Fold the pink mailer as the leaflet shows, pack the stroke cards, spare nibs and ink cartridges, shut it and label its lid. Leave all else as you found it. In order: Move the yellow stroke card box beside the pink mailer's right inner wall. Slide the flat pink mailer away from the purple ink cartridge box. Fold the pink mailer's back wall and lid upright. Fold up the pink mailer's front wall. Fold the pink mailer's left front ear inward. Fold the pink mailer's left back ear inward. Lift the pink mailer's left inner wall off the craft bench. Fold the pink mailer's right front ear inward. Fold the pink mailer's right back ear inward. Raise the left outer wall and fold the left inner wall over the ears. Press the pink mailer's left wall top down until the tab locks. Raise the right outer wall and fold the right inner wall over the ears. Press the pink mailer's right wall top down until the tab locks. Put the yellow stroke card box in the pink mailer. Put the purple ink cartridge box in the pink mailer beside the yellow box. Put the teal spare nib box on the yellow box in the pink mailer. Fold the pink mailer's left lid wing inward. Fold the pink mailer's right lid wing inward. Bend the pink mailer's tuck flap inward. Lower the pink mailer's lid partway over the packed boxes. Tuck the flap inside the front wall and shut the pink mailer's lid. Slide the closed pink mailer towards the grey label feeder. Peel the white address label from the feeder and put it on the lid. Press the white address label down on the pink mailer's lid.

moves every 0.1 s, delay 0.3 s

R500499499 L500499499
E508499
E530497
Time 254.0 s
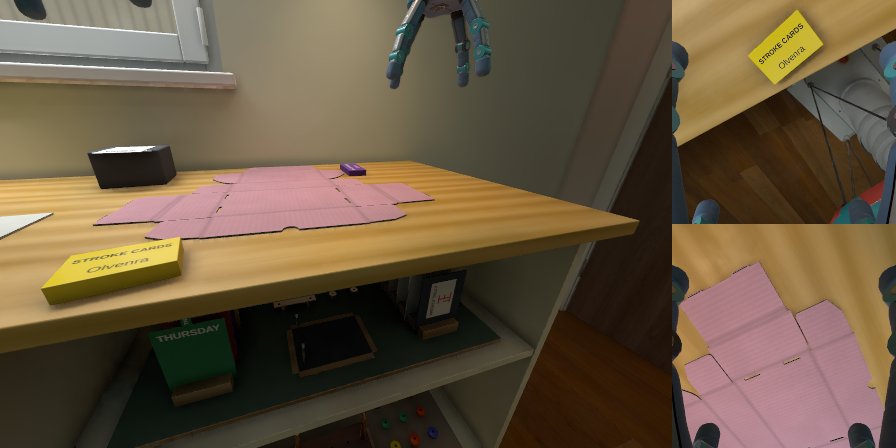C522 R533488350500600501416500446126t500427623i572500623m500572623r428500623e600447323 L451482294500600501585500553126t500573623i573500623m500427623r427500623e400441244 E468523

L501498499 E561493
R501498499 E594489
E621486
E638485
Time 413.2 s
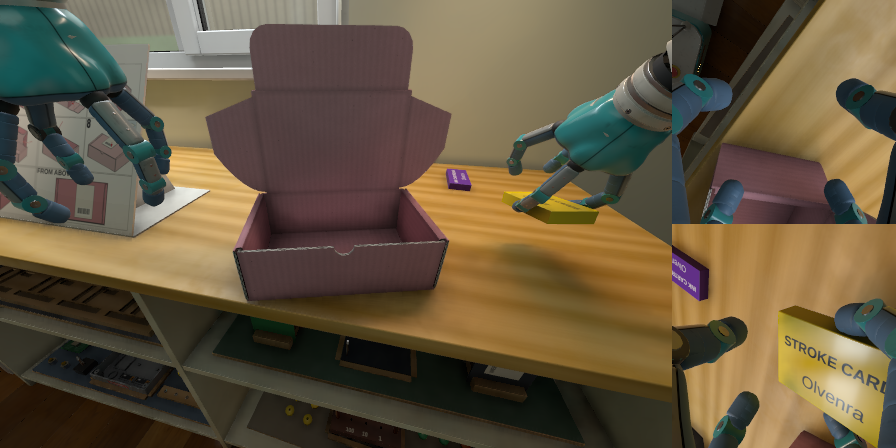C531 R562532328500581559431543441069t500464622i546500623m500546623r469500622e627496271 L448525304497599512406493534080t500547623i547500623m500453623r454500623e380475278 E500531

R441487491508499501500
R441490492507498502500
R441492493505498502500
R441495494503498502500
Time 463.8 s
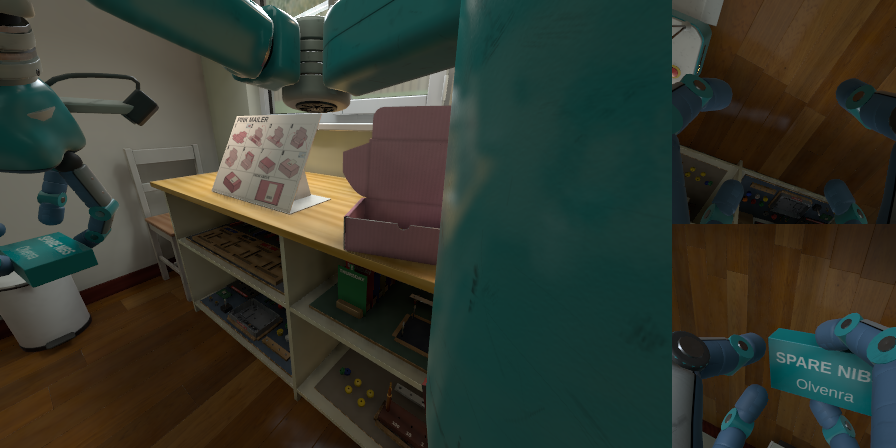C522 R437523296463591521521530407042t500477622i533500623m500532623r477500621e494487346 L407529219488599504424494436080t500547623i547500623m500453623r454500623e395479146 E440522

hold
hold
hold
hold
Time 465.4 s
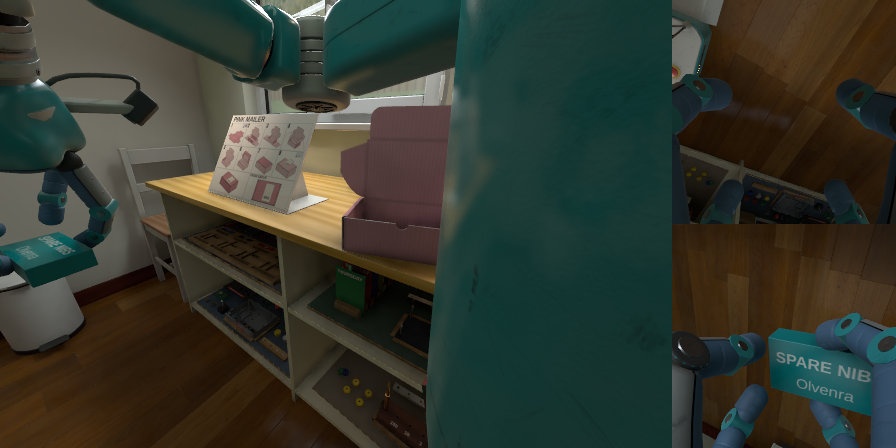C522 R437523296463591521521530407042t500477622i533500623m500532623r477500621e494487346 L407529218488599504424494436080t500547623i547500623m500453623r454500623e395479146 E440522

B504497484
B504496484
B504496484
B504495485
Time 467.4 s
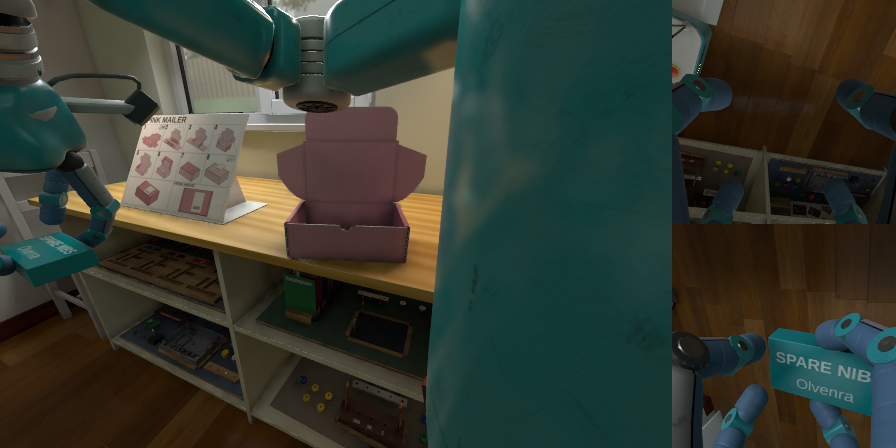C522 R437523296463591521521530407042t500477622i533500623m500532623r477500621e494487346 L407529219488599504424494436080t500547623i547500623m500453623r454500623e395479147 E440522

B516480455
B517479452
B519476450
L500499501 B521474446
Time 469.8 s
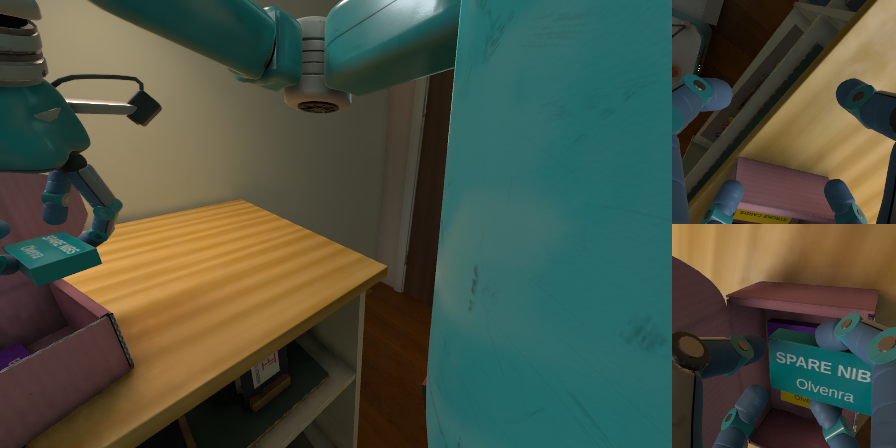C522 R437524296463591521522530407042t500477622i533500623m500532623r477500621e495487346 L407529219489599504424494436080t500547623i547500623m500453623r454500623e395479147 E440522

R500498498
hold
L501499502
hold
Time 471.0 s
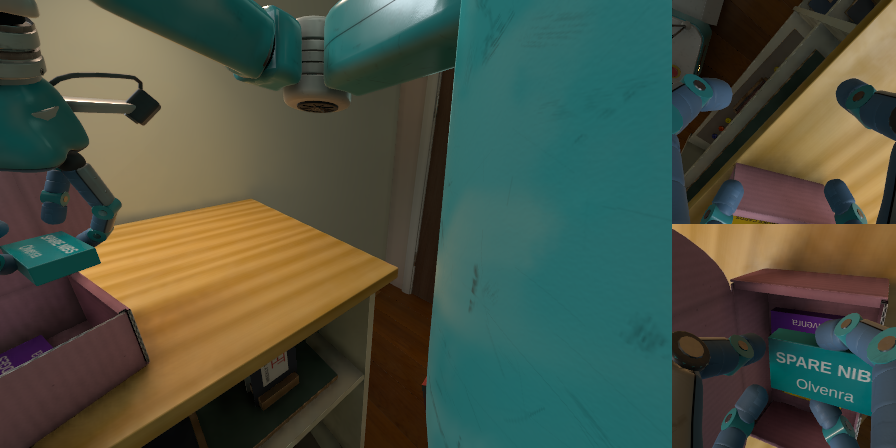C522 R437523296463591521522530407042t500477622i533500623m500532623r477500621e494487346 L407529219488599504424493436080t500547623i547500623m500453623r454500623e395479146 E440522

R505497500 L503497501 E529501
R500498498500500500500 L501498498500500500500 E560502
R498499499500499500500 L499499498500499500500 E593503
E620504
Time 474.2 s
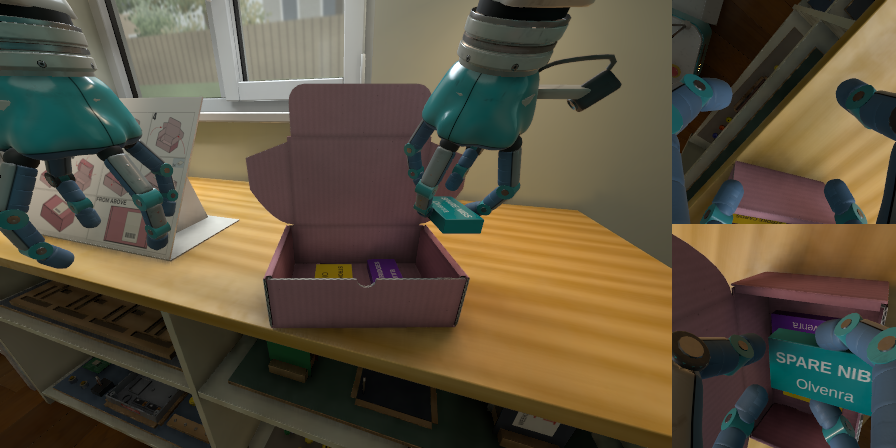C524 R530522317500591542430530435042t500477622i533500623m500532623r477500621e602486292 L448528304498599512406494534080t500547623i547500623m500453623r454500623e380478278 E500524

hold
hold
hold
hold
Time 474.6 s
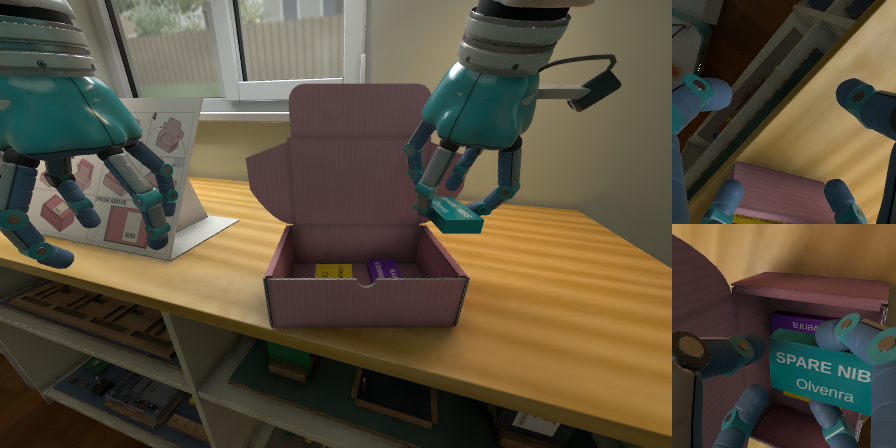C524 R530522317500591542430530435042t500477622i533500623m500532623r477500621e602486292 L448528304498599512406494534080t500547623i547500623m500453623r454500623e380478278 E500524

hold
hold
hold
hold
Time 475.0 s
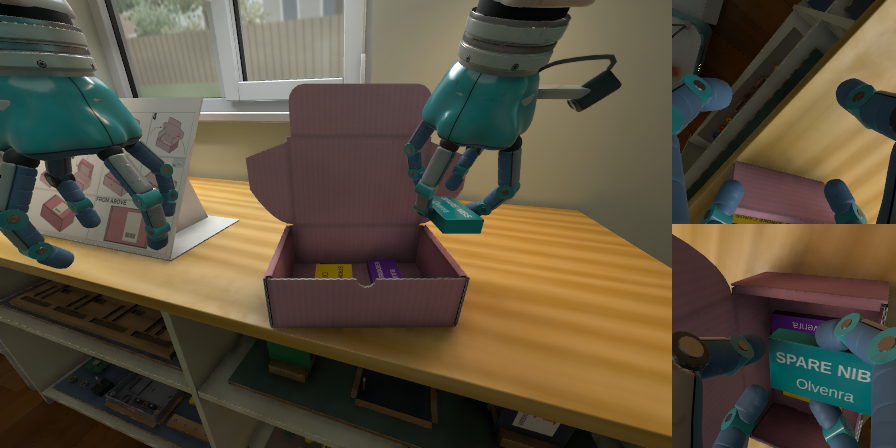C524 R530522317500591542430530435042t500477622i533500623m500532623r477500621e602486292 L448528304498599512406494534080t500547623i547500623m500453623r454500623e380478278 E500524

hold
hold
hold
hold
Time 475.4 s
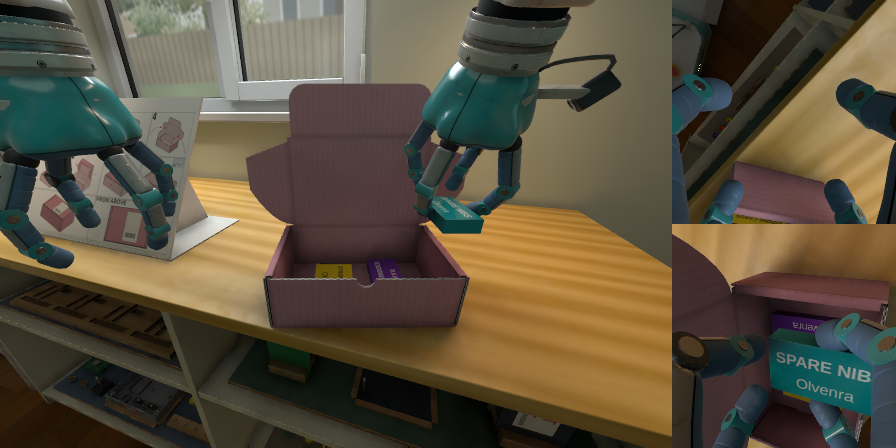C524 R530522317500591542430530435042t500477622i533500623m500532623r477500621e602486292 L448528304498599512406494534080t500547623i547500623m500453623r454500623e380478278 E500524

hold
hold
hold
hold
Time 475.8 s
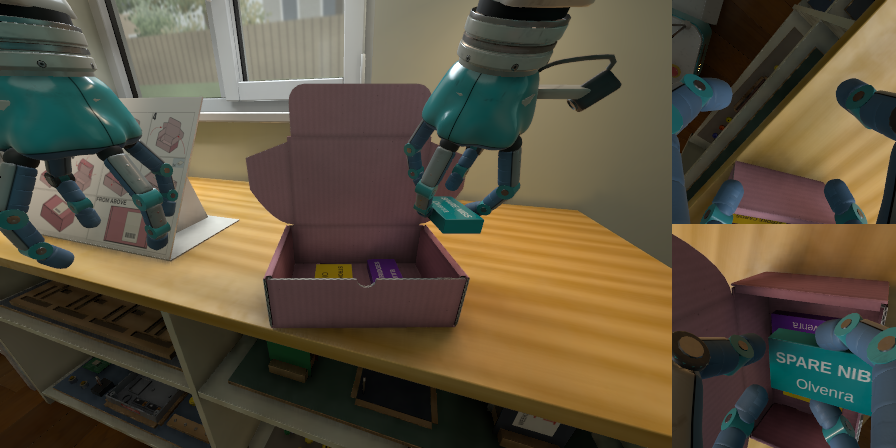C524 R530522317500591542430530435042t500477622i533500623m500532623r477500621e602486292 L448528304498599512406494534080t500547623i547500623m500453623r454500623e380478278 E500524

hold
R480503504
R460507509
R452508511
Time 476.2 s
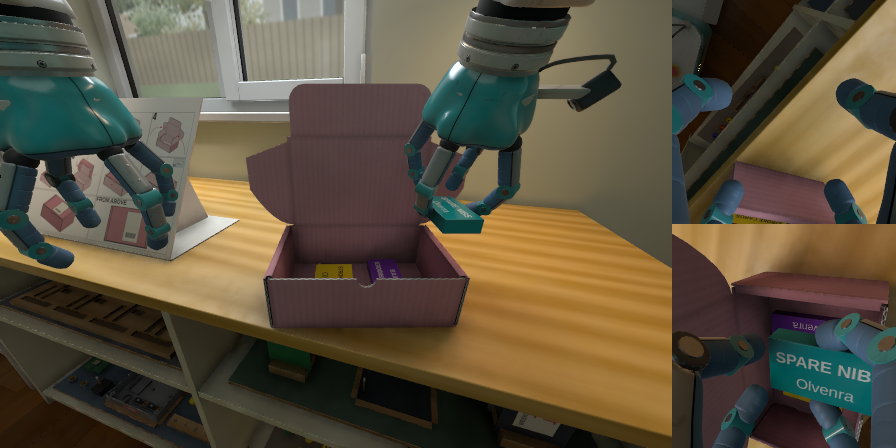C524 R530522317500591542430530435042t500477622i533500623m500532623r477500621e602486292 L448528304498599512406494534080t500547623i547500623m500453623r454500623e380478278 E500524

R454508511
R456507510
R460506509
R476503505
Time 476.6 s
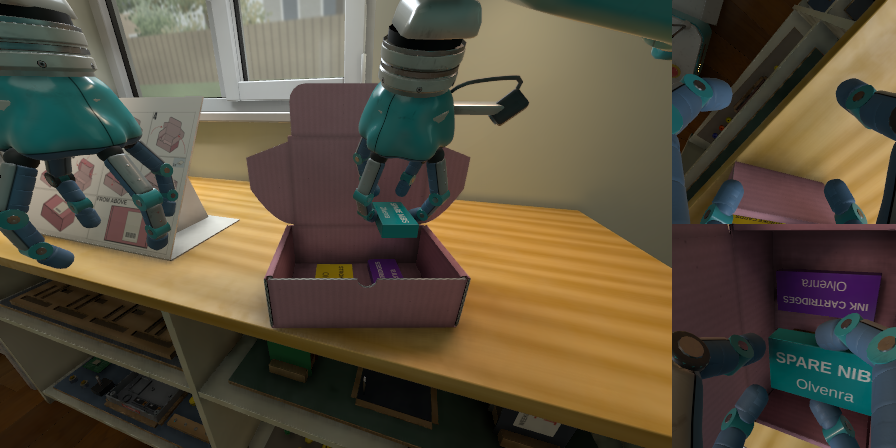C524 R511526321500591542430530435042t500477622i533500623m500532623r477500621e583488297 L448528304498599512406494534080t500547623i547500623m500453623r454500623e380478278 E500524

R493500501500499501500
hold
hold
hold
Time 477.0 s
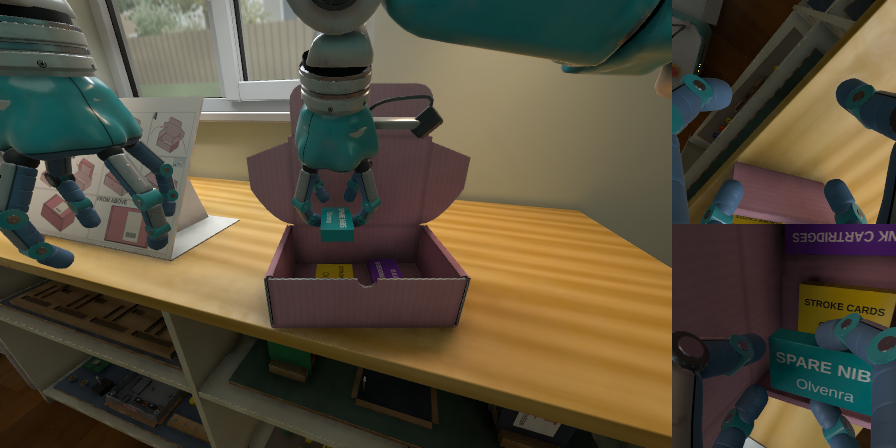C524 R500529324500591542430530435042t500477622i533500623m500532623r477500621e572488298 L448528304498599512406494534080t500547623i547500623m500453623r454500623e380478278 E500524

hold
hold
hold
hold
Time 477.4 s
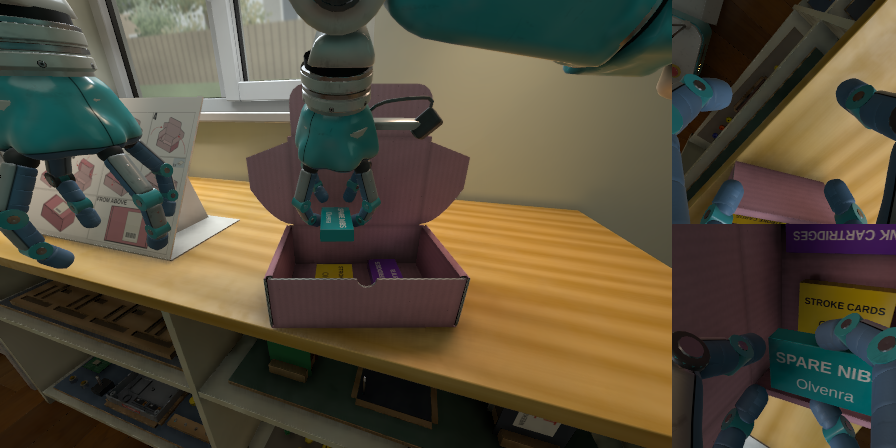C524 R500529324499591542431530434042t500477622i533500623m500532623r477500621e572488298 L448528304498599512406494534080t500547623i547500623m500453623r454500623e380478278 E500524

hold
hold
hold
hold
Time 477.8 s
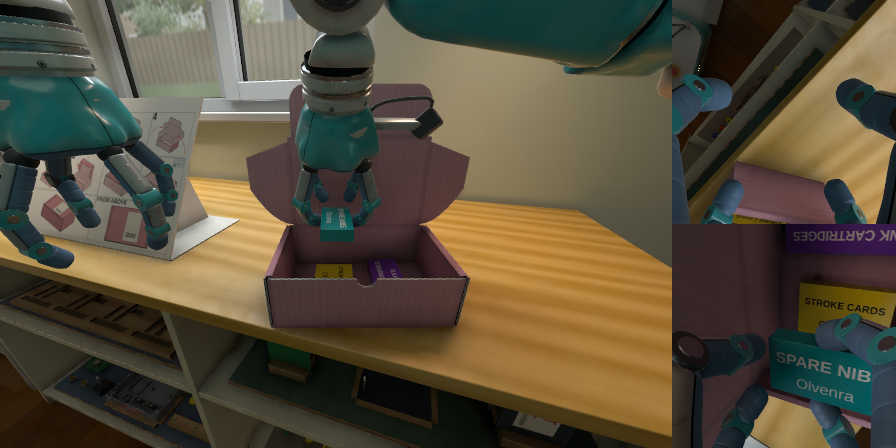C524 R500529324499591542431530434042t500477622i533500623m500532623r477500621e572488298 L448528304498599512406494534080t500547623i547500623m500453623r454500623e380478278 E500524

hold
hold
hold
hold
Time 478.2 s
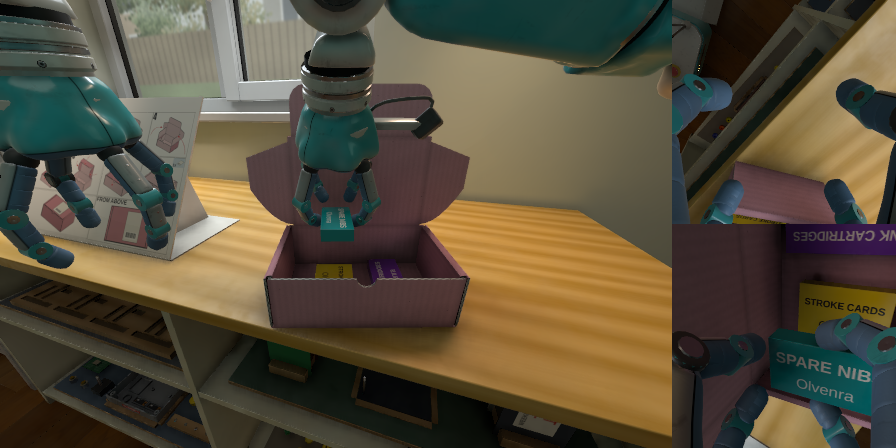C524 R500529324499591542431530434042t500477622i533500623m500532623r477500621e573488298 L448528304498599512406494534080t500547623i547500623m500453623r454500623e380478278 E500524

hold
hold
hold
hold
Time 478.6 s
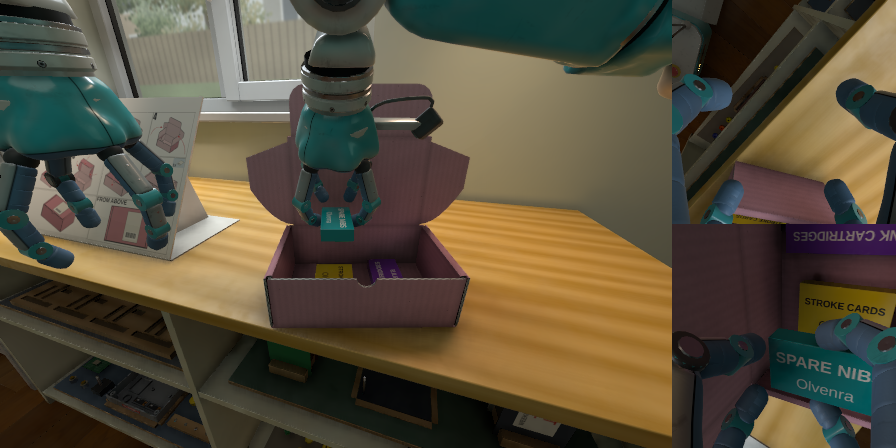C524 R500529324499591542431530434042t500477622i533500623m500532623r477500621e573488298 L448528304498599512406494534080t500547623i547500623m500453623r454500623e380478278 E500524

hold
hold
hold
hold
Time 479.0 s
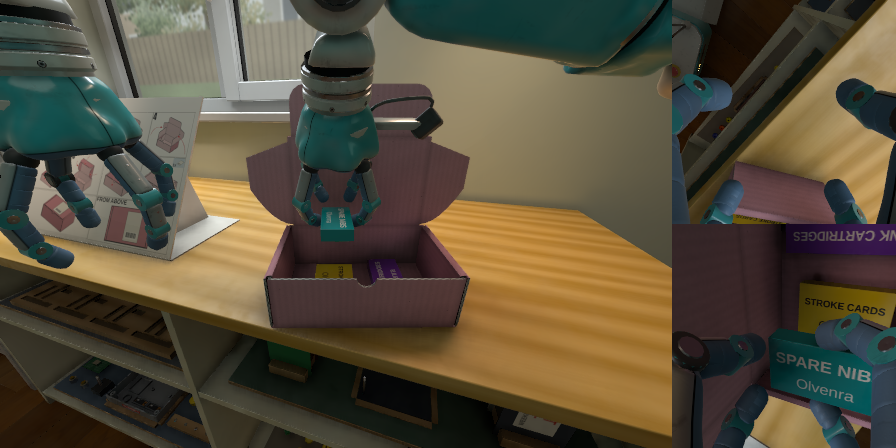C524 R500529324499591542431530434042t500477622i533500623m500532623r477500621e573488298 L448528304498599512406494534080t500547623i547500623m500453623r454500623e380478278 E500524

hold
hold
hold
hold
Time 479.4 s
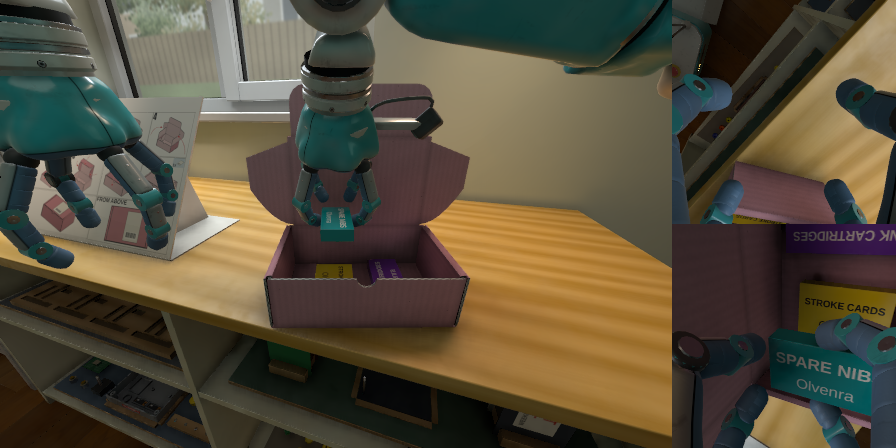C524 R500529324499591542431530434042t500477622i533500623m500532623r477500621e572488298 L448528304498599512406494534080t500547623i547500623m500453623r454500623e380478278 E500524

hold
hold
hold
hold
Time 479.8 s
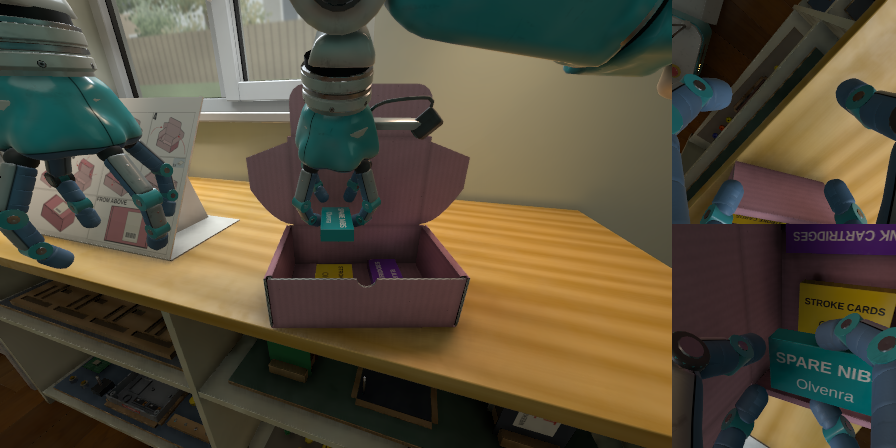C524 R500529324499591542431530434042t500477622i533500623m500532623r477500621e572488298 L448528304498599512406494534080t500547623i547500623m500453623r454500623e380478278 E500524

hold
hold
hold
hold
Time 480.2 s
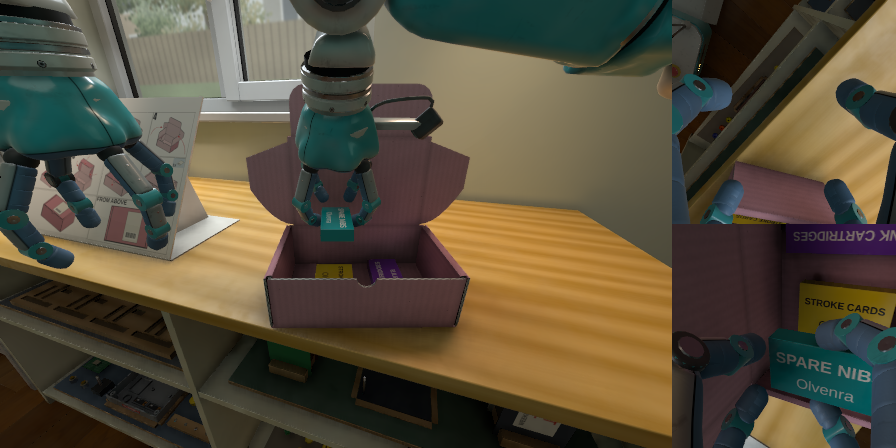C524 R500529324499591542431530434042t500477622i533500623m500532623r477500621e572488298 L448528304498599512406494534080t500547623i547500623m500453623r454500623e380478278 E500524

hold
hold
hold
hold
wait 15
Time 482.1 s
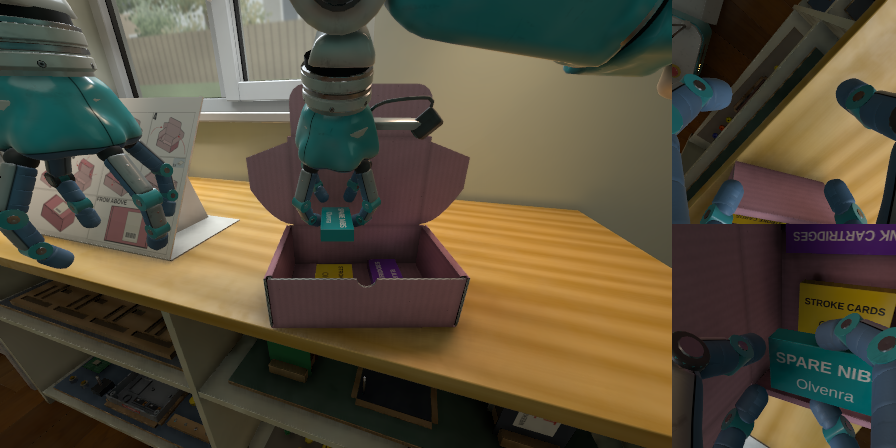C524 R500529324499591542431530434042t500477622i533500623m500532623r477500621e572488298 L448528304498599512406494534080t500547623i547500623m500453623r454500623e380478278 E500524

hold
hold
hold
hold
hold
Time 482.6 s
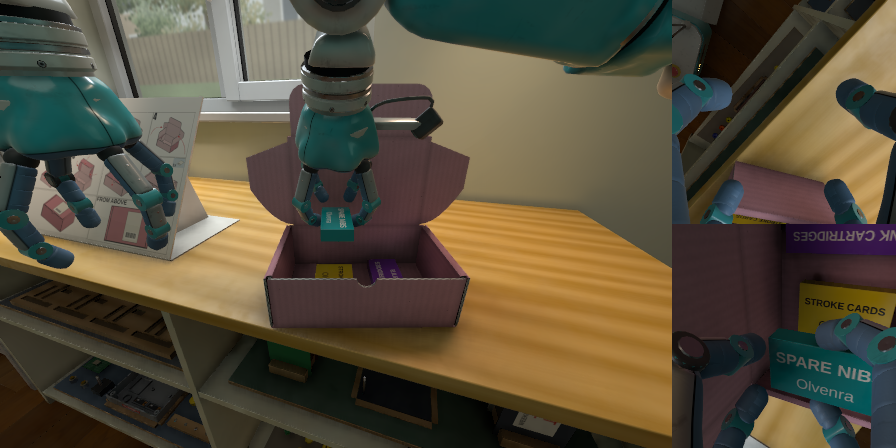C524 R500529324499591542431530434042t500477622i533500623m500532623r477500621e572488298 L448528304498599512406494534080t500547623i547500623m500453623r454500623e380478278 E500524

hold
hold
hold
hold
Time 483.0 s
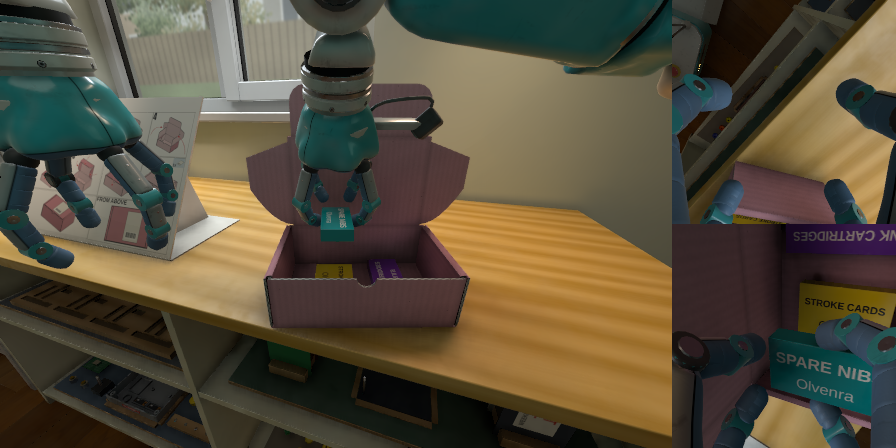C524 R500529324499591542431530434042t500477622i533500623m500532623r477500621e572488298 L448528304498599512406494534080t500547623i547500623m500453623r454500623e380478278 E500524

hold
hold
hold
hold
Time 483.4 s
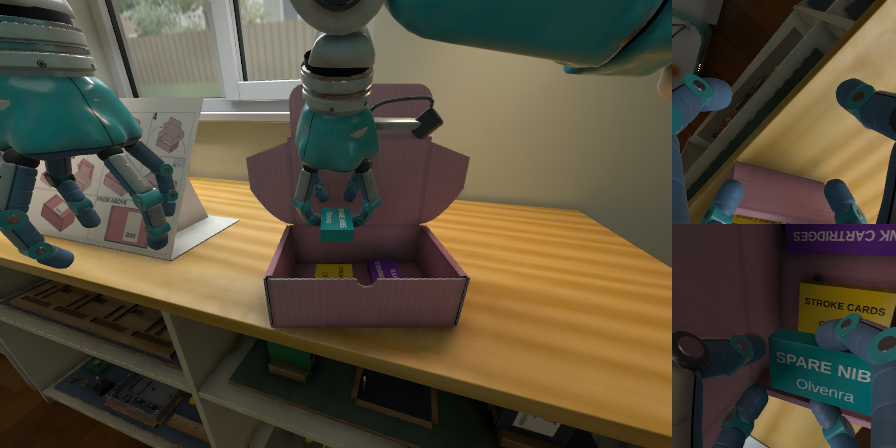C524 R500529324499591542431530434042t500477622i533500623m500532623r477500621e572488298 L448528304498599512406494534080t500547623i547500623m500453623r454500623e380478278 E500524

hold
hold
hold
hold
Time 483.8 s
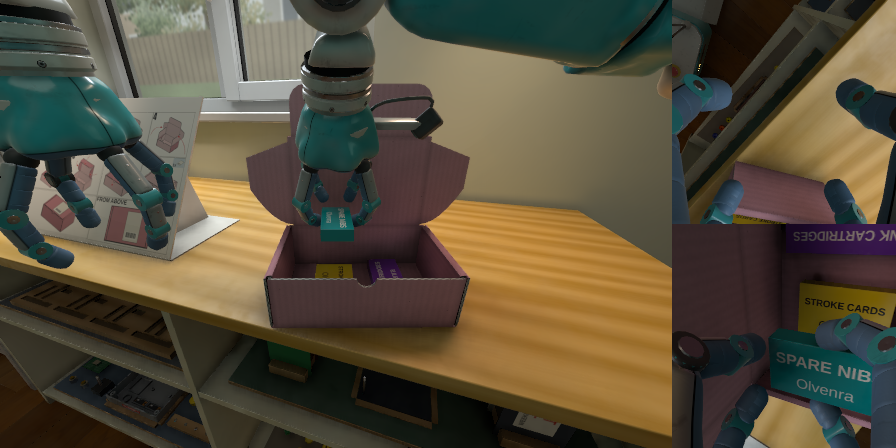C524 R500529324499591542431530434042t500477622i533500623m500532623r477500621e573488298 L448528304498599512406494534080t500547623i547500623m500453623r454500623e380478278 E500524

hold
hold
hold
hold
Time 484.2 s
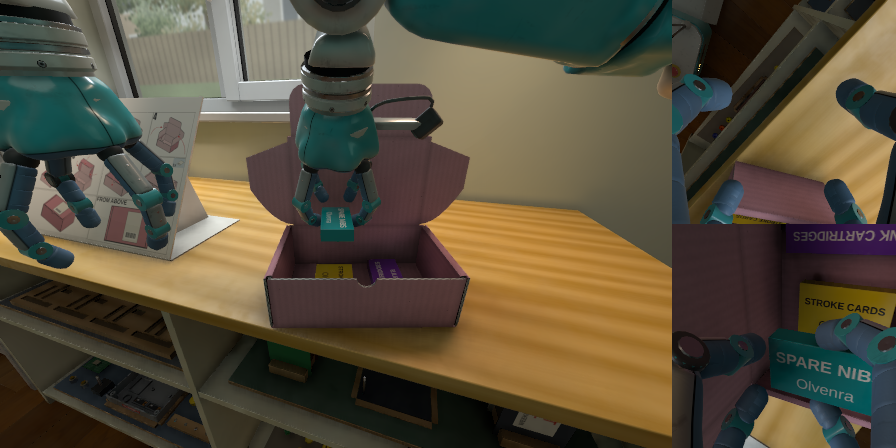C524 R500529324499591542431530434042t500477622i533500623m500532623r477500621e573488298 L448528304498599512406494534080t500547623i547500623m500453623r454500623e380478278 E500524

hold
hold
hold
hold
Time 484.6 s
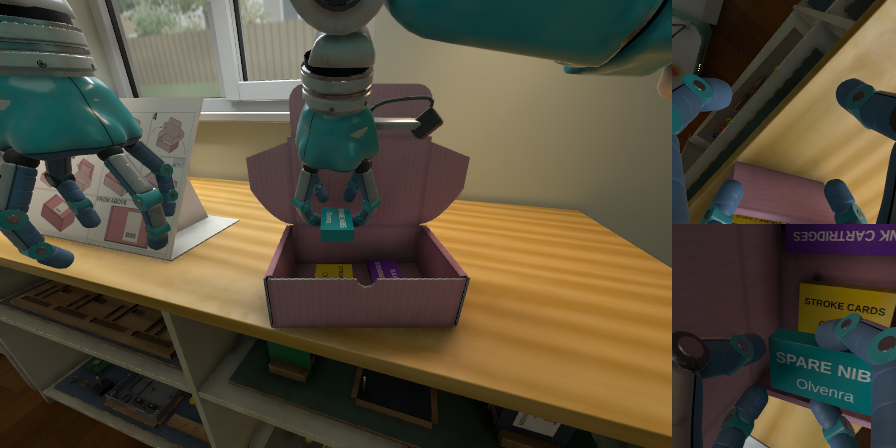C524 R500529324499591542431530434042t500477622i533500623m500532623r477500621e573488298 L448528304498599512406494534080t500547623i547500623m500453623r454500623e380478278 E500524

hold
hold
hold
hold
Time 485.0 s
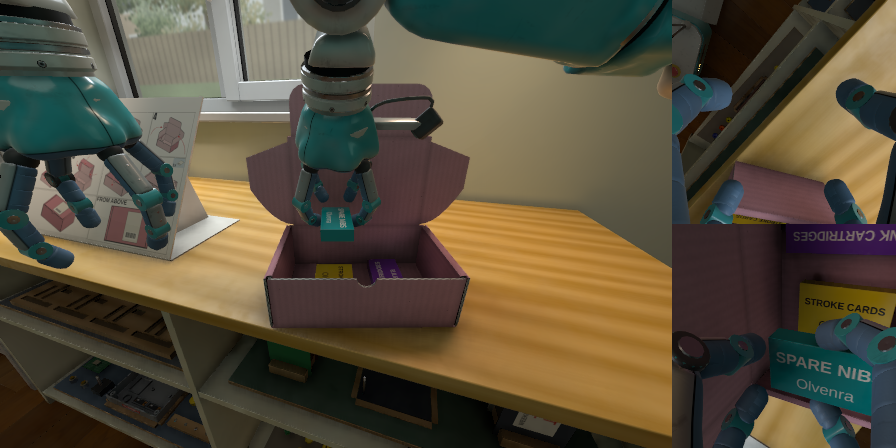C524 R500529324499591542431530434042t500477622i533500623m500532623r477500621e573488298 L448528304498599512406494534080t500547623i547500623m500453623r454500623e380478278 E500524

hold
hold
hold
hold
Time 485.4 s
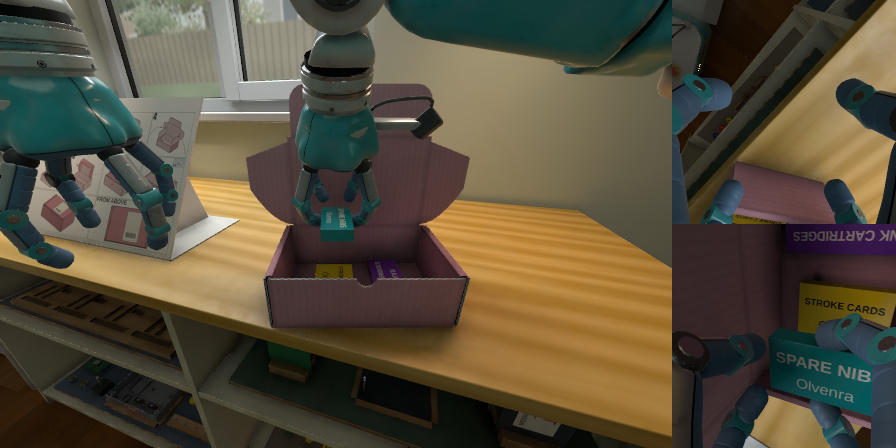C524 R500529324499591542431530434042t500477622i533500623m500532623r477500621e573488298 L448528304498599512406494534080t500547623i547500623m500453623r454500623e380478278 E500524

R500501499
R499513503
R499525506
R499532505
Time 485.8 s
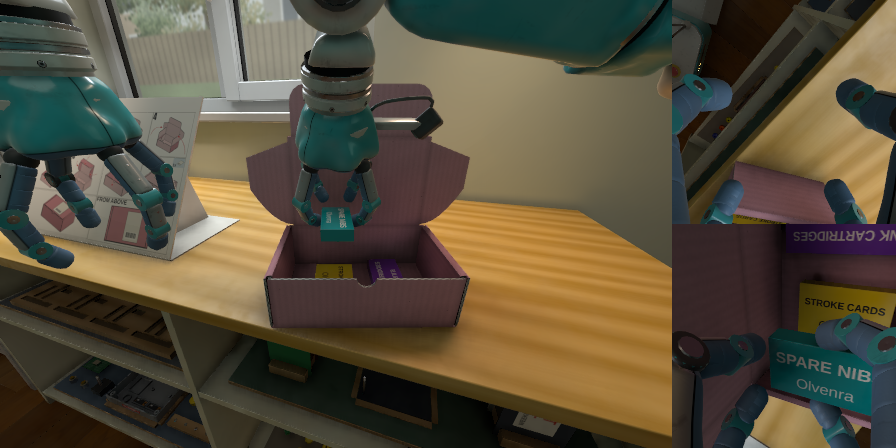C524 R500529324499591542431530434042t500477622i533500623m500532623r477500621e573489298 L448528304498599512406494534080t500547623i547500623m500453623r454500623e380478278 E500524

R499532502
R500528500
R500522499
R500517499
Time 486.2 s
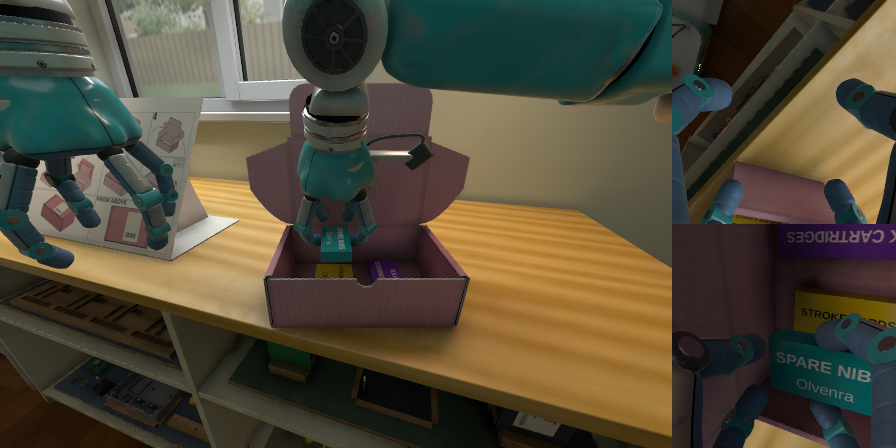C524 R499538326499591542430530434042t500477622i533500623m500532623r477500621e572493297 L448528304498599512406494534080t500547623i547500623m500453623r454500623e380478278 E500524

R500512499
R500505499t500496500i497500499m500497499r496500500
Rt500489501i503500500m500503500r488500501
Rt500484501i507500500m500507500r484500501
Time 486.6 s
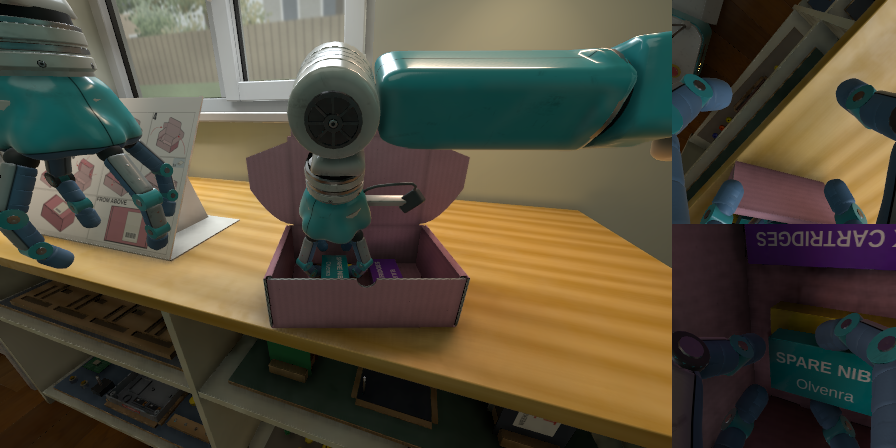C524 R499550327499591542431530434042t500477622i533500623m500532623r477500621e572500295 L448528304498599512406494534080t500547623i547500623m500453623r454500623e380478278 E500524

Ri508500501m500508501
Ri507500501m500507501r492500501
Ri507500501m500506501
R500496499i507500500m500506500 L503497501500498499500t500503500i503500500m500497500r497500500
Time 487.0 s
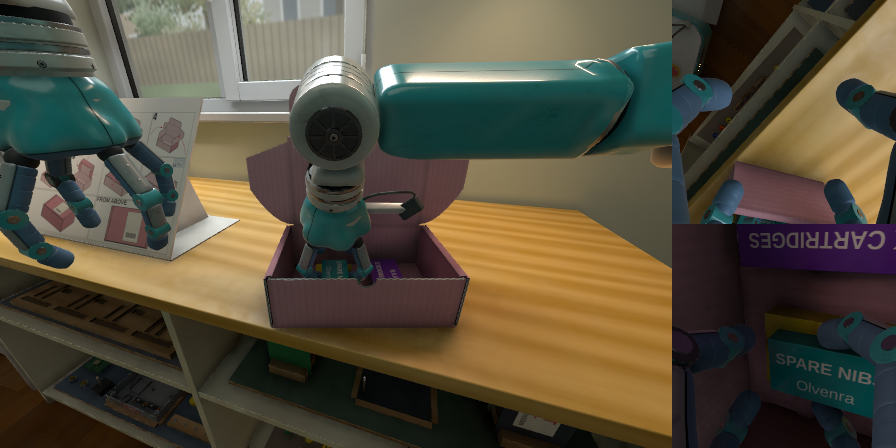C524 R499551327499591542431530434058t500464623i536500623m500536623r465500622e572500295 L448528304498599512406494534080t500547623i547500623m500453623r454500623e380478278 E500524

R500483499i507500500m500506500 L518487510498490490500
R500467499i504500500m500503500 L533477520497482480500
R501455497i499500500m500499500 L539472525496479476500
R501452494500502501500t500504500i496500500m500496500r504500500 L540472526496479475500
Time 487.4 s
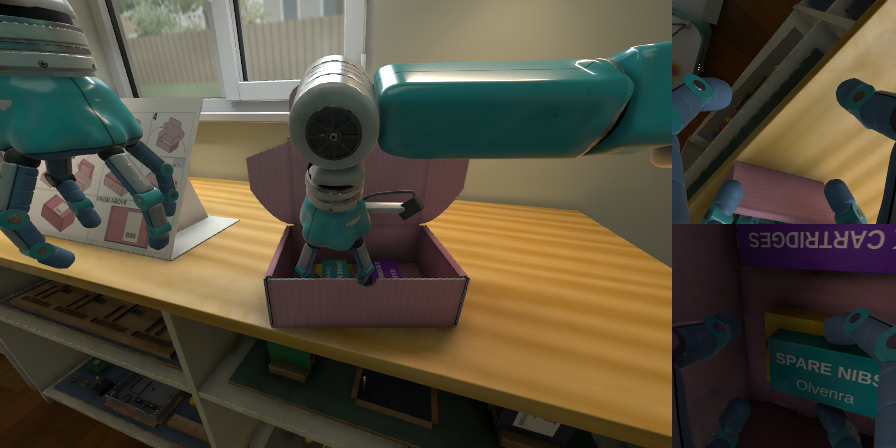C524 R499550326499591542431529434067t500460623i541500623m500541623r460500623e572499296 L450527305500599511405496531082t500548623i548500623m500452623r452500623e381479279 E500524

R507467491495512505500t500512500i488500500m500488500r512500500 L536474529497480477500
R513486489489522510500t500512500i488500500m500488500r512500500 L529478533498482480500
R517494489487526512500t500505500i488500500m500488500r505500500 L517487540501489487500
R517495488487526512500t500504500i495500500m500495500r505500500 L507495542503496494500
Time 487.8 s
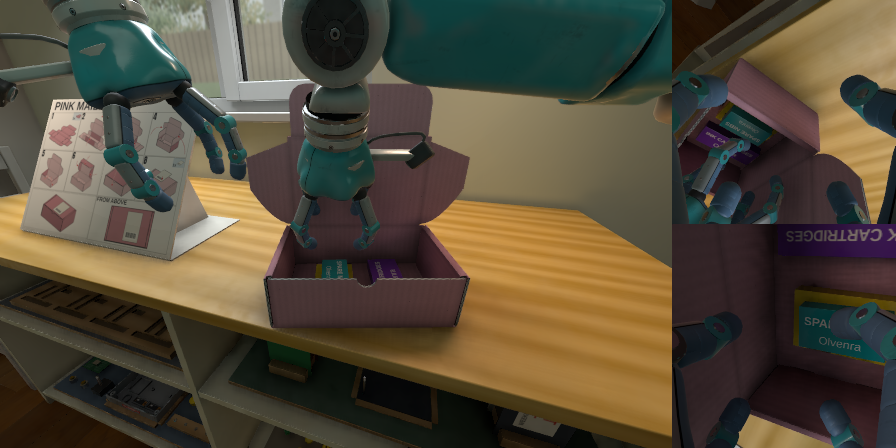C524 R500532325499591541428528437065t500462623i541500623m500540623r462500623e573491298 L467516316532594511405532500085t500550623i549500623m500451623r451500623e386481283 E500524

R516495488487526512500t500501500r501500500e522502497 L501498526
R517495488487526512500t500509497i489500496m500489496r513500496e525500496 L500499507
R517494487487526512500t500501500i498500500m500498500r502500500
R517495487487526513500t500507498i489500497m500489497r511500497
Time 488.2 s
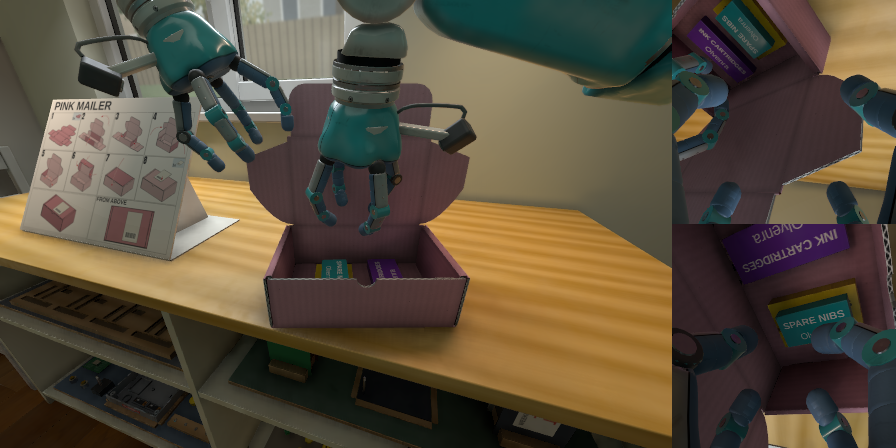C524 R507529319494597524406502467043t500472623i529500623m500529623r471500623e581495296 L474511333545588517413548488085t500550623i549500623m500451623r451500623e391483286 E500524

R517495488487526513500t500497502i503500502m500504502r496500502
R517495488487526512500t500497501r496500501
R517495487487527512500
R517496487487527512500
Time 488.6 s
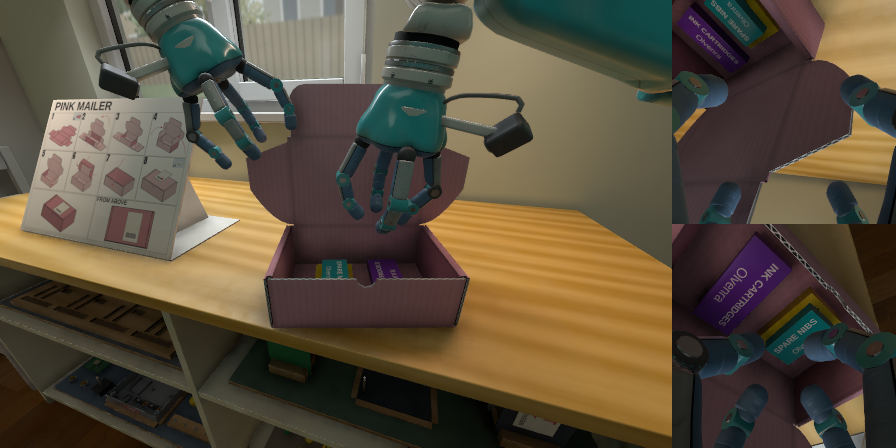C524 R514528314481598509402480508030t500478622i522500621m500521621r479500622e593500292 L474511334545588517413547488085t500550623i549500623m500451623r451500623e391483286 E500524

R516498489487526512500i501500500m500501500
R513503490488524512500r499500500
R504517491492517508500
R497530493496508504500
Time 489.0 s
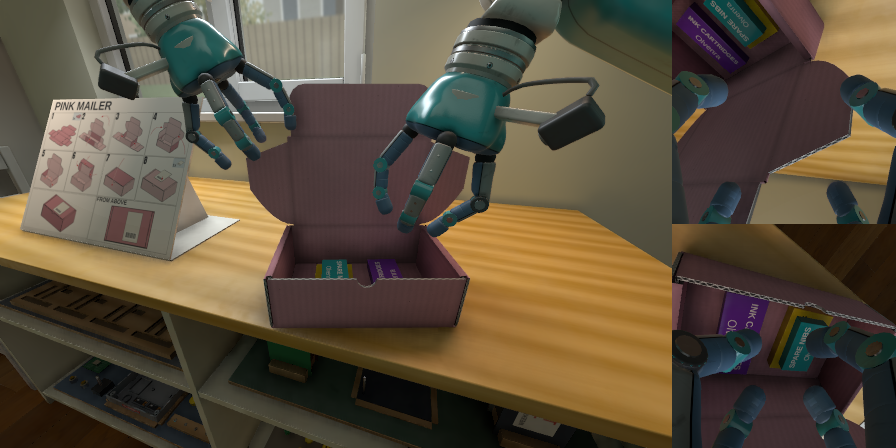C524 R521526309467594501416470545040t500474623i526500623m500527623r474500623e601506287 L474511334545588517413547488085t500550623i549500623m500451623r451500623e391483286 E500524

R496522496
hold
hold
hold
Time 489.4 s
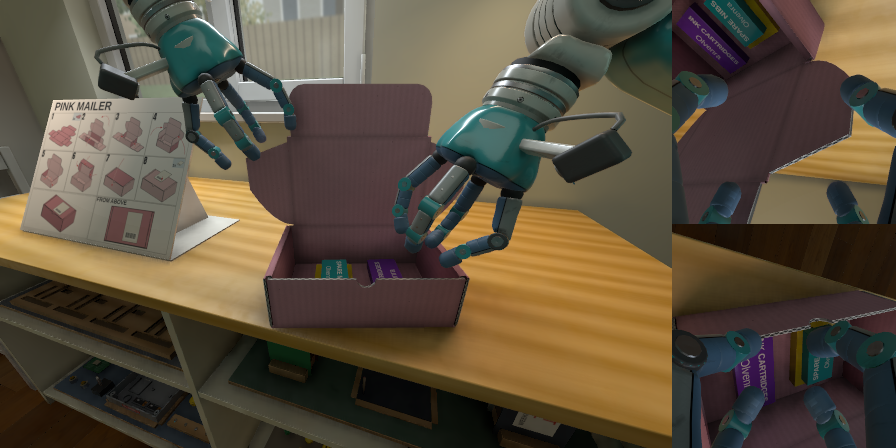C524 R523535305455589499435468569040t500474623i527500623m500527623r473500623e608516277 L474511334545588517413547488085t500550623i549500623m500451623r451500623e391483286 E500524

R497510499t500505500i495500500m500495500r505500500 L500502499500499500500
R495520499 L501506499
R495519499t500505500i495500500m500495500r505500500 L501508499500499500500
R497514499t500505500i495500500m500495500r505500500 L500507499500498500500
